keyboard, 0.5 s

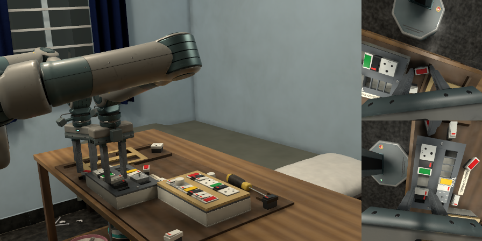R -230 464 1262, 0 100 0, 83 0 55, 44. L -361 499 1437, 0 100 0, -87 0 49, 55. Base. Camera 544, -1 23 97, 100 6 0

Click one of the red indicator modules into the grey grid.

R> f16 s1 x9 L> a1 s1 x20
